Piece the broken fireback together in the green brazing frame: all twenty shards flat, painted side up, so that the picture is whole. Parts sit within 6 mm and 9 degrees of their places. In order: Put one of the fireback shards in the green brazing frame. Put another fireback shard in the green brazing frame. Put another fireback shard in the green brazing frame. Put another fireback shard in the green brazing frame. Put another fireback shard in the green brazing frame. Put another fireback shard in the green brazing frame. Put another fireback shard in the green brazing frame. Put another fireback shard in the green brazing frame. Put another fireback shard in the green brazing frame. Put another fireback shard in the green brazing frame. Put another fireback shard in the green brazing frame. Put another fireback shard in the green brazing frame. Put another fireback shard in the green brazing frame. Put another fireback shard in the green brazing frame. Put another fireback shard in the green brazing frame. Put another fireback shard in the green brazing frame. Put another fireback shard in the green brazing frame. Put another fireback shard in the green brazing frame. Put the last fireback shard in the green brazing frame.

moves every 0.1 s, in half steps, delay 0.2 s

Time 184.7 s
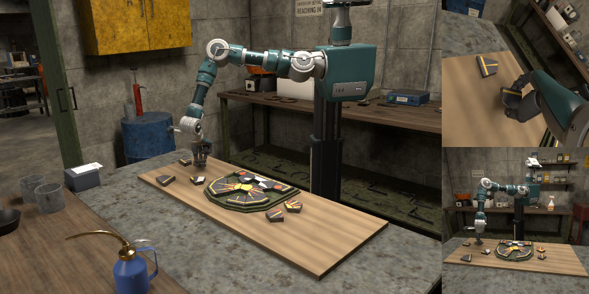C519 R469641631501600501531499595046t516514625i524572625m507578625r490541557l478541551e496526636

R572494425500460500500
R573498426500460500500
R574500428500460500500
R572500429500460500500
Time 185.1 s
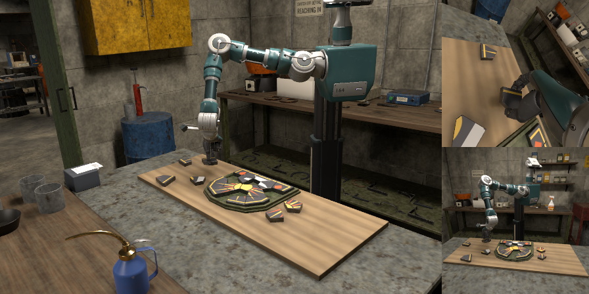C519 R481637617500600501505499600046t516514625i524572625m507578625r490543556l478541551e497523636

R569506431500464500500
R562510439500468500500
R548514456500474500500
R530516474500480500500
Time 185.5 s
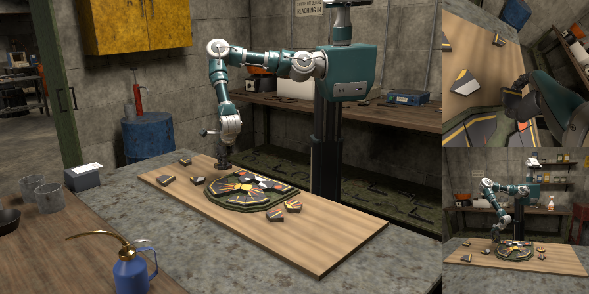C519 R493637605500600501481499598046t516514625i524572625m507578625r490543556l478541551e495529630

R515512490
R506506498499496498500
hold
hold
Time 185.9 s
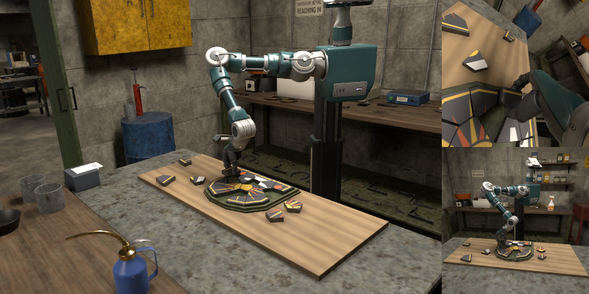C519 R501640596500600502464498593046t516514625i524572625m507578625r490543556l478541551e494536625

R503496500
hold
R504498502498498501500
R505502504498496501500
R505504504
